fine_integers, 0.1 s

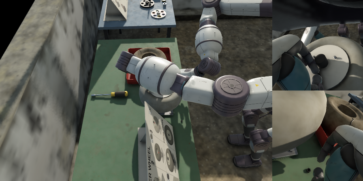R 635 -96 35, 8 11 -99, 77 -63 0, 6, tips 25 39 133, 26 77 135, 9 54 93. L 803 7 174, -9 9 -99, 82 57 -2, 0, tips 25 -45 134, 27 -69 136, 9 -56 78. Base. Camera 836 691 1043, 6 -60 -80, -100 -3 -4
63512,-9573,3544,-27796,-13175,-1887,558,2453,3925,13268,2647,7660,13519,873,5385,9289,80259,704,17365,-13974,-26736,-575,0,2520,-4512,13373,2721,-6915,13561,902,-5631,7835,0,0,0

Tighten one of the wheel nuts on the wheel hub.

63501,-9587,3542,-27794,-13175,-1888,554,2451,3937,13235,2658,7593,13515,821,5404,9280,80243,732,17356,-13960,-26736,-665,0,2498,-5609,12829,2883,-6042,13085,904,-5634,7827,2,-9,-1
